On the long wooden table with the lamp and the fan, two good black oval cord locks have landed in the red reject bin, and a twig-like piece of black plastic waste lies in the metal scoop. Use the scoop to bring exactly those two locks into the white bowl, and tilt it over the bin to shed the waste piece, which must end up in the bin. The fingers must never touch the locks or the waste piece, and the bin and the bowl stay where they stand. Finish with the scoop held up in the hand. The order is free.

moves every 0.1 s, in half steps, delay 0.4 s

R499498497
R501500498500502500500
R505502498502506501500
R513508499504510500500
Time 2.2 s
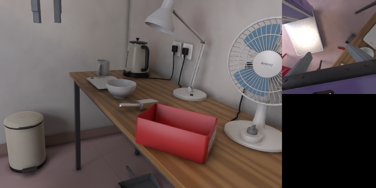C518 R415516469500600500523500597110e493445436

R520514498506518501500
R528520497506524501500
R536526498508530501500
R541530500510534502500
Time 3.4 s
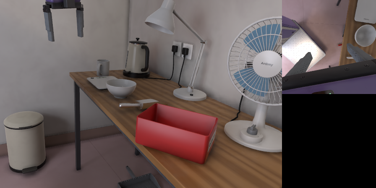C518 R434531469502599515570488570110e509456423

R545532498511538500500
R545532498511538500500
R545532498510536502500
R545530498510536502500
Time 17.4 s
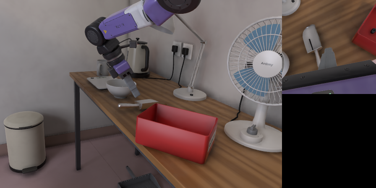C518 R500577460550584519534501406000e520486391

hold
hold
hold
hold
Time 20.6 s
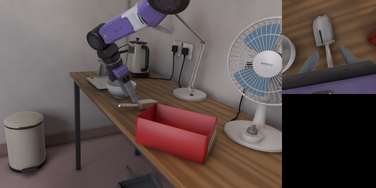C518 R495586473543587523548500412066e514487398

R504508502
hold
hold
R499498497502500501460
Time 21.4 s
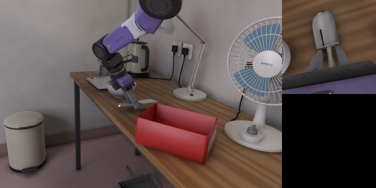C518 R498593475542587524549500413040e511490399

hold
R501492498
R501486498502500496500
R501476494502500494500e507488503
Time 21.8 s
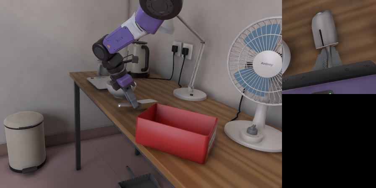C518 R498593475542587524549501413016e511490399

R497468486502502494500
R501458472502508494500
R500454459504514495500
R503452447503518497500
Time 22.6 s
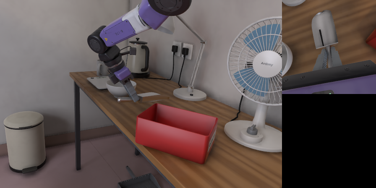C518 R499582466548585523540502409016e517487394

R508466436501522498500
R510476432501522498500e516496472
R511486430501522498500e521484483
R513494429501520498500e518488479
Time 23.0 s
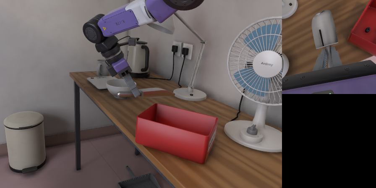C518 R500572453552584516526502403015e523483389

R516498428499522497500e515500465
R516498428500522500500
R515498430500522500500
R516500428501522498500
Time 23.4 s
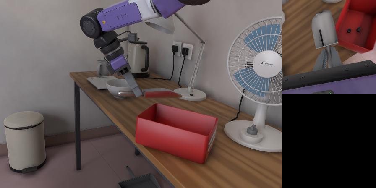C518 R503569438555583509511503401015e527481383

R518500429501522498500
R517498435502520501500
R517498446504516506500
R513498460509512515500
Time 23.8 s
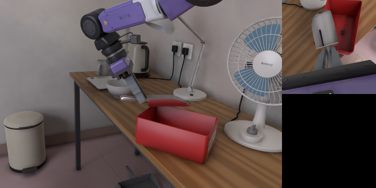C518 R506570423555583500494504400015e530483372

R509496475512508523500e519480417
R507494488514504528500
R509492493514500532500
R511488496513500536500
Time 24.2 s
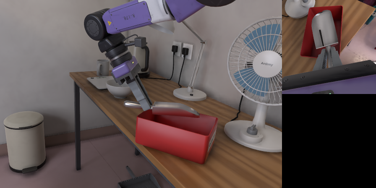C518 R510570411550586496481507402015e533481359

R515482496511500535500
R517480496510500533500
R517480496509500530500e508454447
R512484497506500522500e506464470
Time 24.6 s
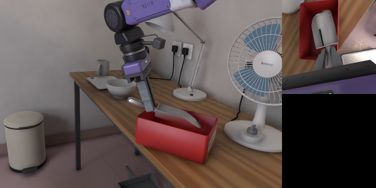C518 R512569409528596505477511403015e537474340

R508490497503500512500
R503494499
R500496500499500502500
R500498500
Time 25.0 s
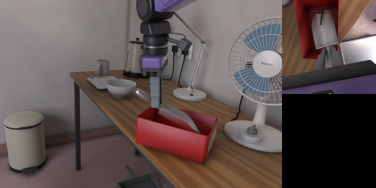C518 R515565409507599510475512404015e539464328

hold
hold
hold
hold
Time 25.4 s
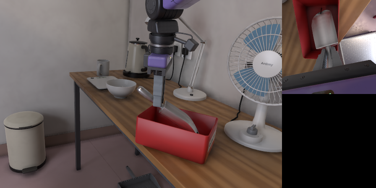C518 R516565409504599511474511404015e539463327

R494496498497496501500
R490498498493490501500
R488498497488480503500
R485498495482474507500
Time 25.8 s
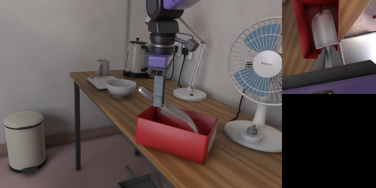C518 R516565408504599511474511404015e539463327

R481498494479472508500
R483498495479470508500
R483496495480468506500
R485494495478468506500
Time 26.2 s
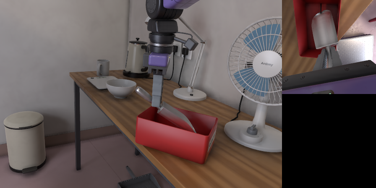C518 R514565408500600502487502401015e541460335

R486492496477470508500
R486490496479470508500
R486488496479470508500
R488488497480470506500
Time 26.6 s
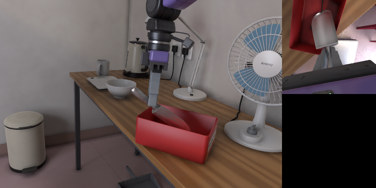C518 R510565407496599485511486402015e544457349

R491488500480470506500
R492490499479470508500
R494494498477470508500
R496500498480470506500
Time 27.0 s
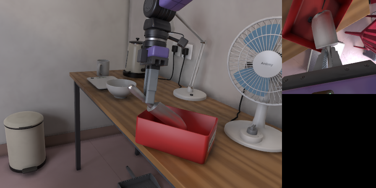C518 R508563406495595469534472410015e544455362

R500506500482474505500
R501510498485478504500
R501514498490486502500
R500514500
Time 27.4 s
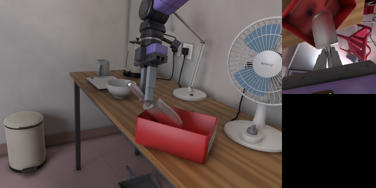C518 R506563406499588453555462426015e541455375

R501510503
R504506506
R507502514
R511500524
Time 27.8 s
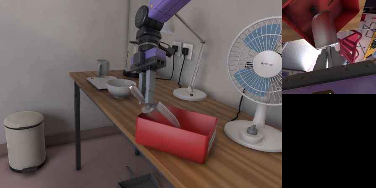C518 R507566406502584446563457435015e538458382

R513498530
R514498528
R513498525500498500500
R514498523
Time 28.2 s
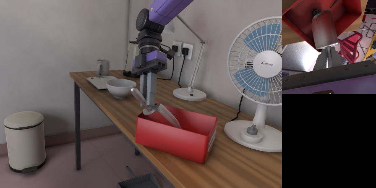C518 R509567410502584447563458435015e537459384

R518498519
R523498512
R525498507
R527498503
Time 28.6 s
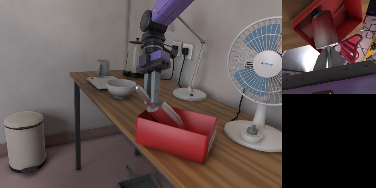C518 R512568416502584446564457436015e535460388

R525498502
R522498501
R514498497503500499500
R507496494505500498500
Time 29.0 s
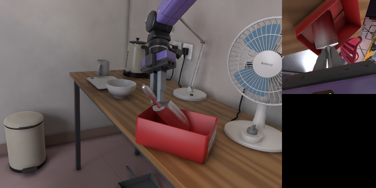C518 R518568418502584446564457436015e535459388

R498496484514500497500
R494494473524500495500
R491496466530500491500
R489498465534502491500
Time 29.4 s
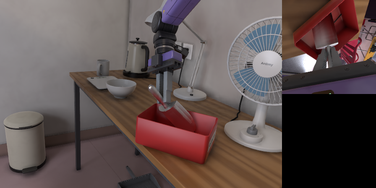C518 R521568418503585448563458435015e536458387

R486500466537502490500
R488500467537500490500
R489502469534500491500
R491502470534500491500
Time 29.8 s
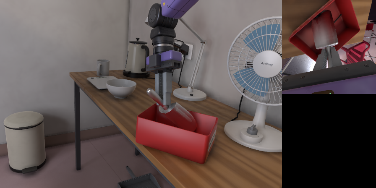C518 R520568411508594468561470427015e543453371

R490492472532500492500
R490476474527500492500
R488454473520500494500
R487440475513500495500e499466443
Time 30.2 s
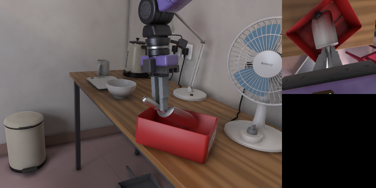C518 R517568405515599494560486421015e545453350

R491446481508500497500e500464465
R495464487
R496482494
R499492497
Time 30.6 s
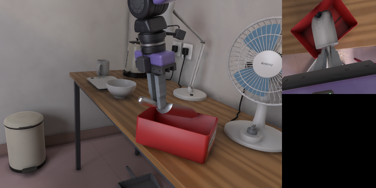C518 R515560399520598510559496419015e544449333

hold
hold
R498498499503500499500
hold
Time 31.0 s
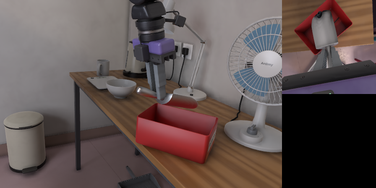C518 R514555397520597511559497419015e544446330

R495498507
R488498517
R479498534
R465500555502502501500e504532561
R453502573e502544581
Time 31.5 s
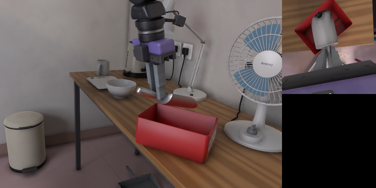C518 R514555397520597512559498419015e544447330

R448502584504502502500e495548592
R444502589504504502500
R443502591504504502500
R443502591503502503500
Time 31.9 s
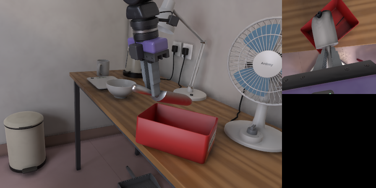C518 R508556407520597513558499419015e544453342

R443500591503502503500e474534595
R443500591504504502500e469530598
R443500591e462530593
R444502589504502502500e458526586
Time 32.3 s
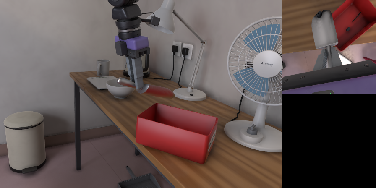C518 R497557426518597514556501417015e541464363

R444502589506502502500
R444500589506504502500
R444500589
R444500589504502502500
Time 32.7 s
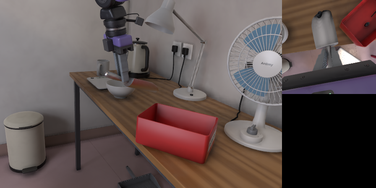C518 R485558447517597515555503416015e533470384

R443500591504502502500
R443500591504502502500
R444502589506504502500
R445502587506504502500
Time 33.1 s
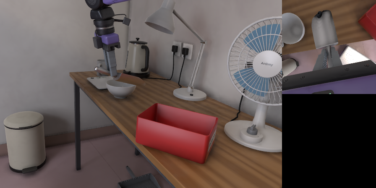C518 R473559466516597516552505415015e521474401

R447500586506502502500e434492561
R456500577508504506500
R467500560512506512500
R482502536516510518500
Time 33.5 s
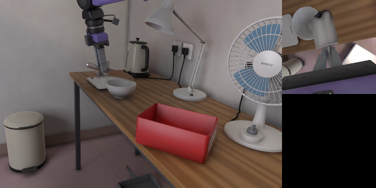C518 R460560486515597517550508414015e506476416

R497504518521512522500
R506504507524512526500
R508504501523512527500
R507506499523514527500
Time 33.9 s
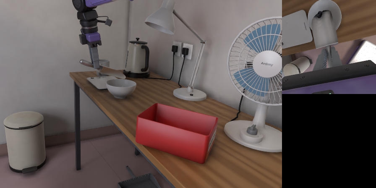C518 R451561501509597522546516413015e499476421

R508506497523514527500
R510506498523514527500
R511506496523514527500
R511504496522514529500
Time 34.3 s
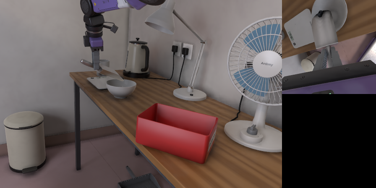C518 R453563503494592538532538413015e507485408

R512500497520512528500e504538430
R514496497518512529500e503530438
R515492496517514531500e499528441
R517488496517514531500e500524444
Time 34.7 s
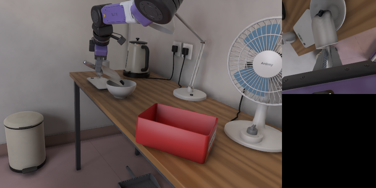C518 R455565503480582554513557419015e510497390

R518486495517512531500e502518451
R518488495517512531500e504512456
R517486492517512531500e506506461
R517486490518512529500e514496469
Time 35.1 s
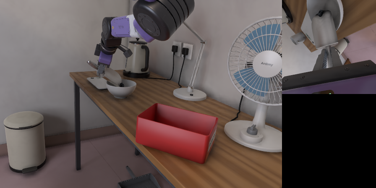C518 R458564502469567567490568427015e511503377

R517486490520514528500e527480483
R517488490520514528500e540462504
R517490490517512525500e543454521
R515490491514508519500e533462525
